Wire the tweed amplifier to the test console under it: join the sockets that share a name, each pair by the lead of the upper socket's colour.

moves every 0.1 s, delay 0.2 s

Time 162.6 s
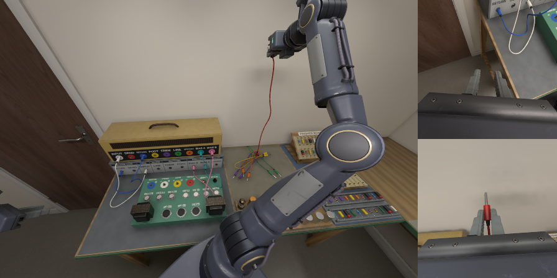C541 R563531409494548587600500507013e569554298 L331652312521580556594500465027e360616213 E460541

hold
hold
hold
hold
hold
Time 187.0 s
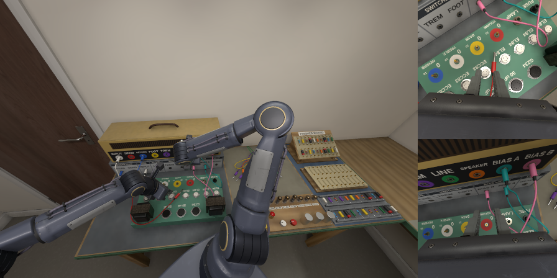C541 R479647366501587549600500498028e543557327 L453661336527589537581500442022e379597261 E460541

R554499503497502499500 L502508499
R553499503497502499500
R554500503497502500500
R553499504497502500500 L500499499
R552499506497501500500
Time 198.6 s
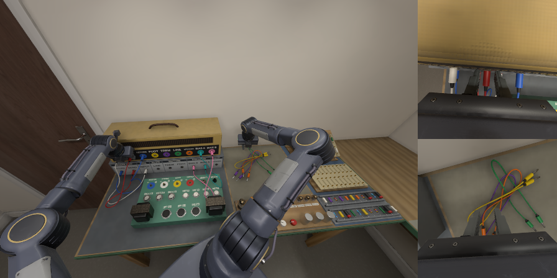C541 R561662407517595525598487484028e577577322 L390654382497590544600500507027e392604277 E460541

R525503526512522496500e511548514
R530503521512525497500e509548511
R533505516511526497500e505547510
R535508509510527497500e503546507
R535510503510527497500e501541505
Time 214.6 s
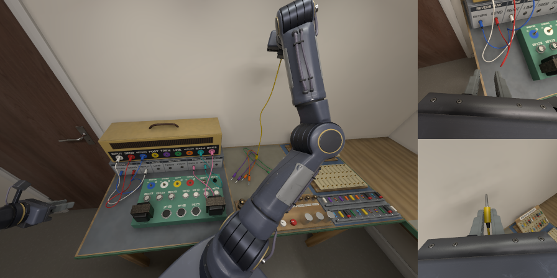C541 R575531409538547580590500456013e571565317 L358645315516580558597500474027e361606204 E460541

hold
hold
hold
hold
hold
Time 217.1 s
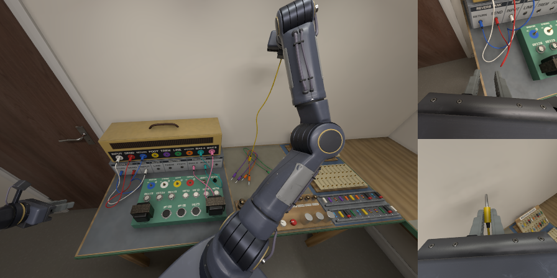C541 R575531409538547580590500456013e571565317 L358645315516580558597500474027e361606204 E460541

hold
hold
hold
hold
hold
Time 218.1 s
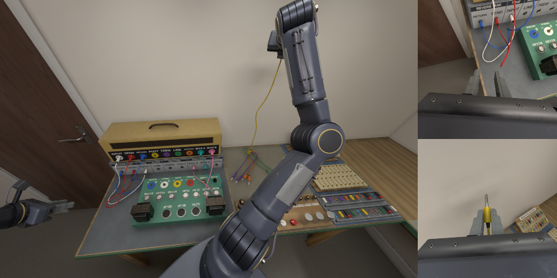C541 R575531409538547580590500456013e571565317 L358645315516580558597500474027e361606204 E460541

hold
hold
hold
hold
hold
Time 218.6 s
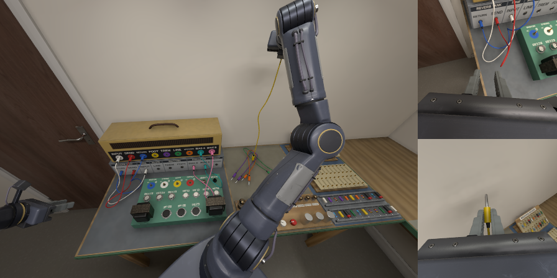C541 R575531409538547580590500456013e571565317 L358645315516580558597500474027e361606204 E460541

hold
hold
hold
hold
hold
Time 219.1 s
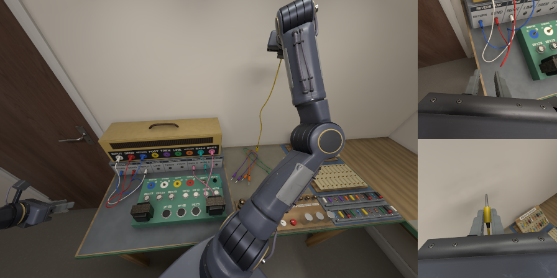C541 R575531409538547580590500456013e571565317 L358645315516580558597500474027e361606204 E460541

hold
hold
hold
hold
hold
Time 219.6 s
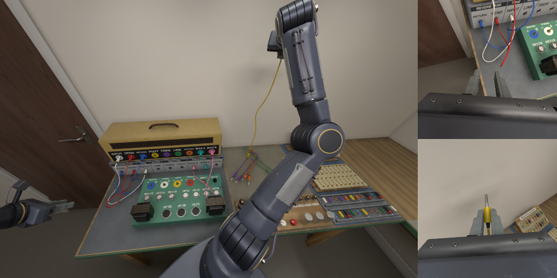C541 R575531409538547580590500456013e571565317 L358645315516580558597500474027e361606204 E460541

hold
hold
hold
hold
hold
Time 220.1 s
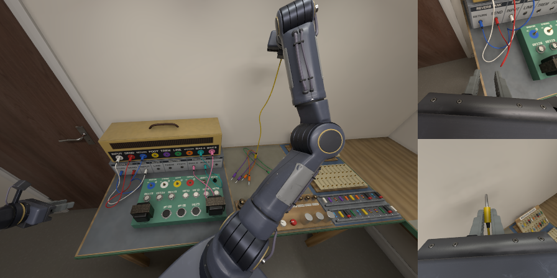C541 R575531409538547580590500456013e571565317 L358645315516580558597500474027e361606204 E460541

hold
hold
hold
hold
hold
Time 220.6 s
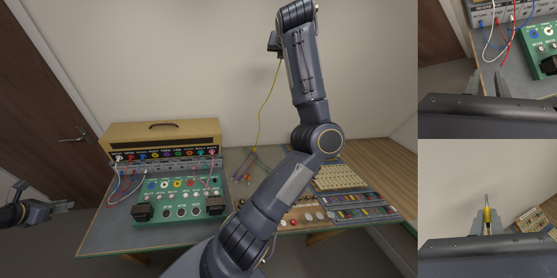C541 R575531409538547580590500456013e571565317 L358645315516580558597500474027e361606204 E460541

hold
hold
hold
hold
hold
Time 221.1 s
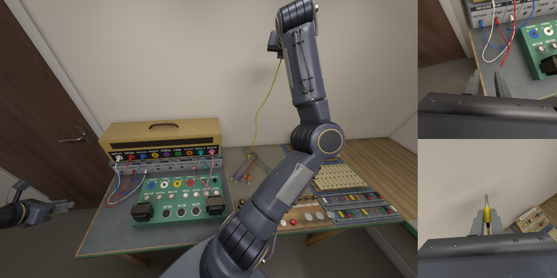C541 R575531409538547580590500456013e571565317 L358645315516580558597500474027e361606204 E460541

hold
hold
hold
hold
hold
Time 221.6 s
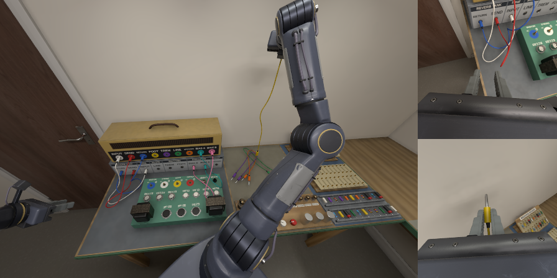C541 R575531409538547580590500456013e571565317 L358645315516580558597500474027e361606204 E460541

hold
hold
hold
hold
hold
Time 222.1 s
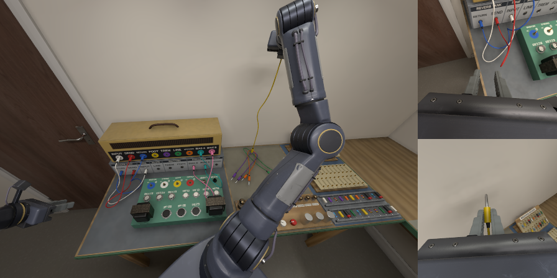C541 R575531409538547580590500456013e571565317 L358645315516580558597500474027e361606204 E460541

hold
hold
hold
hold
hold
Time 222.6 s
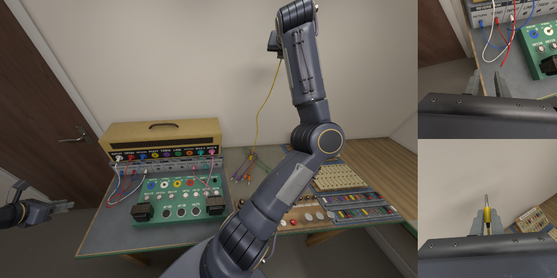C541 R575531409538547580590500456013e571565317 L358645315516580558597500474027e361606204 E460541

hold
hold
hold
hold
hold
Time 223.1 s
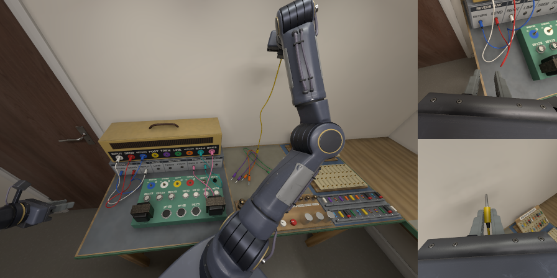C541 R575531409538547580590500456013e571565317 L358645315516580558597500474027e361606204 E460541

hold
hold
hold
hold
hold
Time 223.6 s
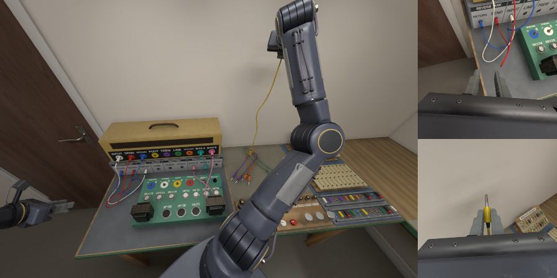C541 R575531409538547580590500456013e571565317 L358645315516580558597500474027e361606204 E460541

hold
hold
hold
hold
hold
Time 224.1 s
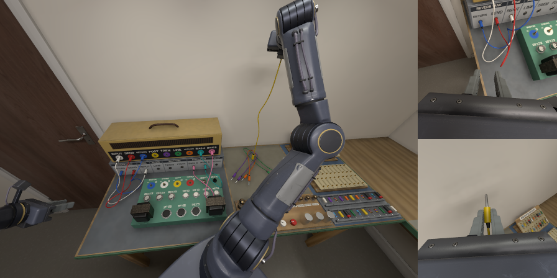C541 R575531409538547580590500456013e571565317 L358645315516580558597500474027e361606204 E460541

hold
hold
hold
hold
hold
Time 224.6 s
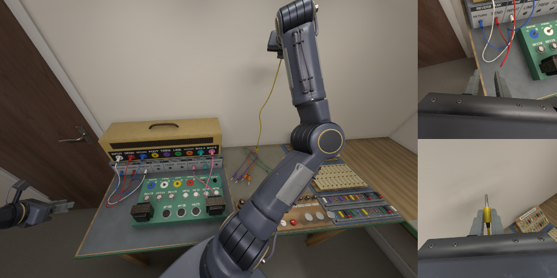C541 R575531409538547580590500456013e571565317 L358645315516580558597500474027e361606204 E460541

hold
hold
hold
hold
hold
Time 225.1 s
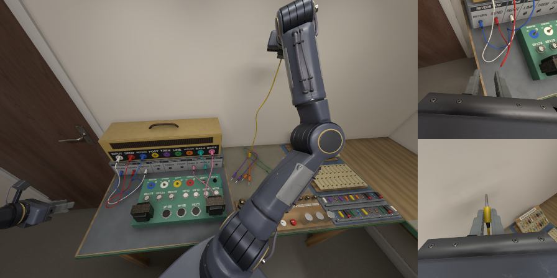C541 R575531409538547580590500456013e571565317 L358645315516580558597500474027e361606204 E460541

hold
hold
hold
hold
hold
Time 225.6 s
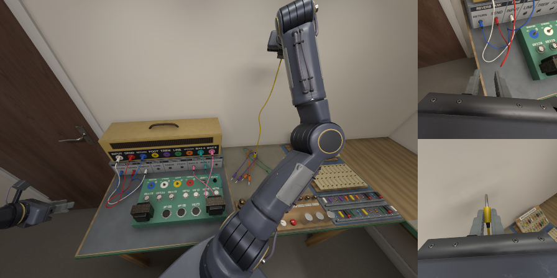C541 R575531409538547580590500456013e571565317 L358645315516580558597500474027e361606204 E460541

hold
hold
hold
hold
hold
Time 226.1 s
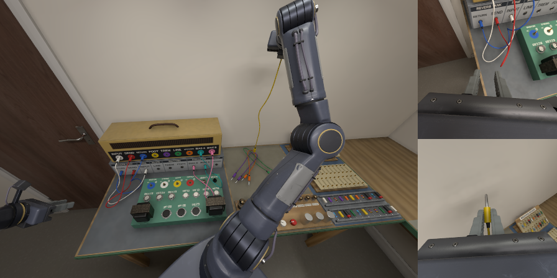C541 R575531409538547580590500456013e571565317 L358645315516580558597500474027e361606204 E460541

hold
hold
hold
hold
hold
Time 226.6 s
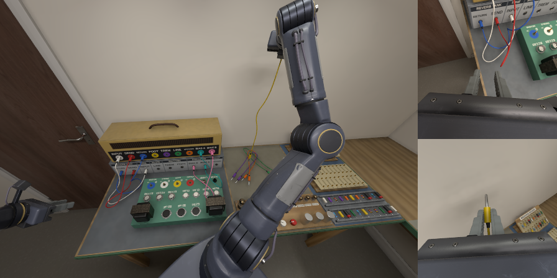C541 R575531409538547580590500456013e571565317 L358645315516580558597500474027e361606204 E460541

hold
hold
hold
hold
hold
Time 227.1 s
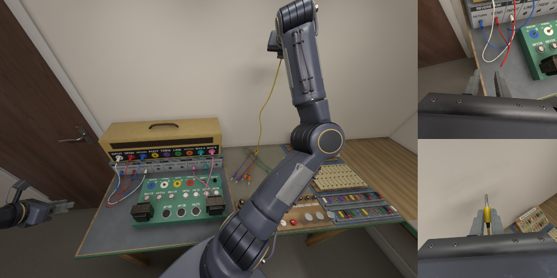C541 R575531409538547580590500456013e571565317 L358645315516580558597500474027e361606204 E460541

hold
hold
hold
hold
hold
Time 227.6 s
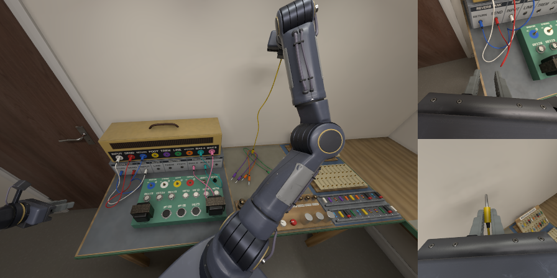C541 R575531409538547580590500456013e571565317 L358645315516580558597500474027e361606204 E460541

hold
hold
hold
hold
hold
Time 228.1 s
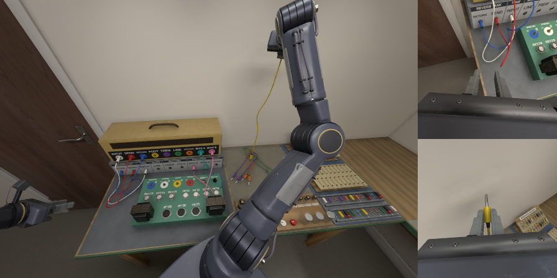C541 R575531409538547580590500456013e571565317 L358645315516580558597500474027e361606204 E460541

hold
hold
hold
hold
hold
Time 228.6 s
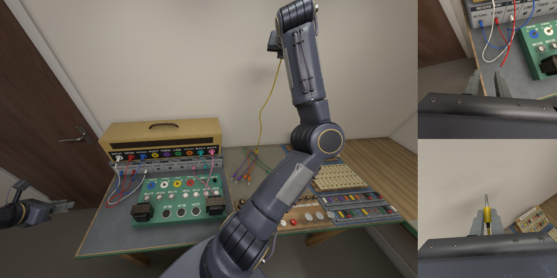C541 R575531409538547580590500456013e571565317 L358645315516580558597500474027e361606204 E460541

hold
hold
hold
hold
hold
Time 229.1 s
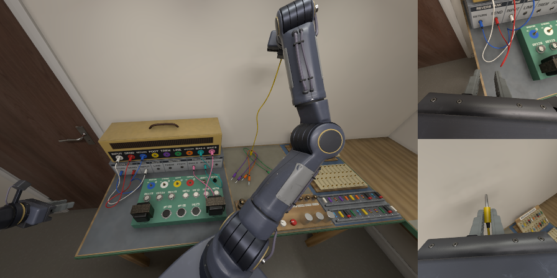C541 R575531409538547580590500456013e571565317 L358645315516580558597500474027e361606204 E460541

hold
hold
hold
hold
hold
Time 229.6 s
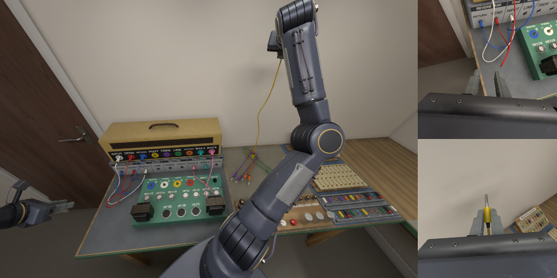C541 R575531409538547580590500456013e571565317 L358645315516580558597500474027e361606204 E460541

hold
hold
hold
hold
hold
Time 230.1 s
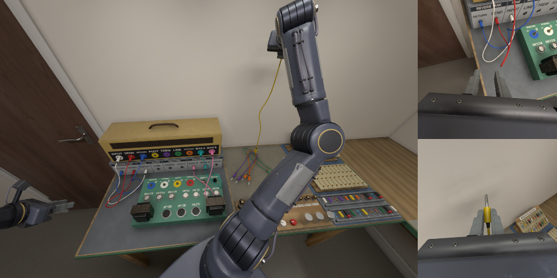C541 R575531409538547580590500456013e571565317 L358645315516580558597500474027e361606204 E460541

hold
hold
hold
hold
hold
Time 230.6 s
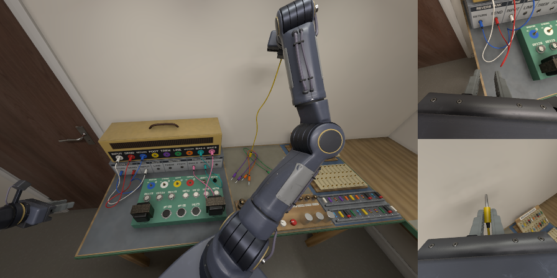C541 R575531409538547580590500456013e571565317 L358645315516580558597500474027e361606204 E460541

hold
hold
hold
hold
hold
